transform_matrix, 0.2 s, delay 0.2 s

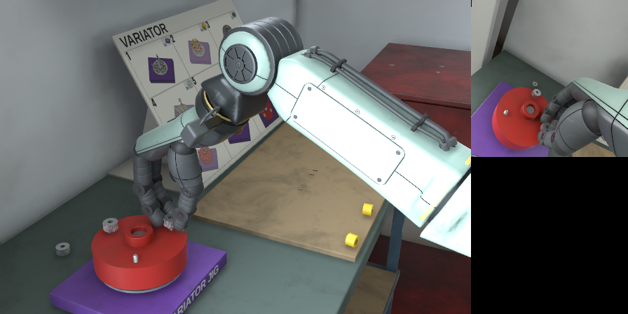R 611 -55 895, 0 0 -100, 99 -14 0, 9, tips 22 42 148, 31 73 150, 8 68 149, -13 52 67. Camera 237 451 1278, 44 -79 -43, -88 -48 0
matrix: 0.144 0.990 0.001 0.611 0.990 -0.144 -0.001 -0.055 -0.001 0.002 -1.000 0.895; gripper: 0.009; thumb: 0.022 0.042 0.148; index: 0.031 0.073 0.150; middle: 0.008 0.068 0.149; ring: -0.013 0.052 0.067

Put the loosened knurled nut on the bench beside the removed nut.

matrix: -0.132 0.991 -0.001 0.612 0.991 0.132 0.000 -0.053 0.000 -0.001 -1.000 0.898; gripper: 0.000; thumb: 0.017 0.059 0.142; index: 0.029 0.062 0.146; middle: 0.008 0.064 0.147
